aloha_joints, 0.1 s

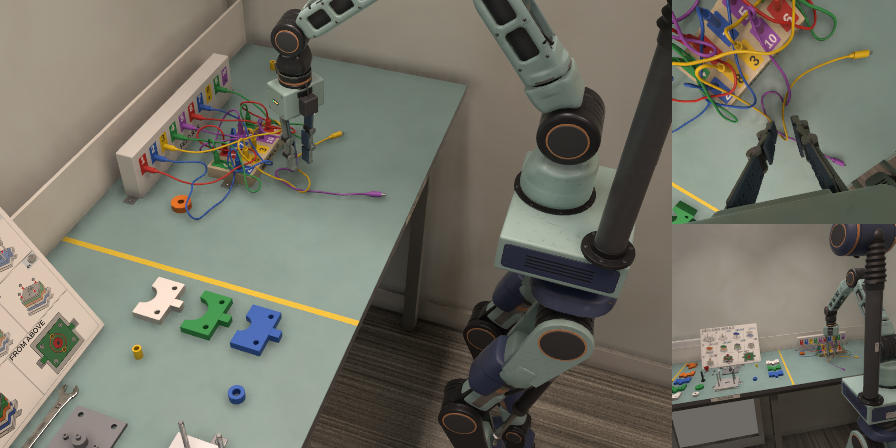R joints -1 31 3 97 -2 51 36, 539 32 998, 0 0 -100, -51 -86 0, 27. Torso joints 406. Base. Camera 27 1138 1928, 27 -69 -68, -93 -36 0
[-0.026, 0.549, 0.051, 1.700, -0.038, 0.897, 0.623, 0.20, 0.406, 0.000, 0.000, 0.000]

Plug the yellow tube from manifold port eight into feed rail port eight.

[-0.031, 0.568, 0.050, 1.710, -0.039, 0.868, 0.629, 0.12, 0.406, 0.000, 0.000, 0.000]
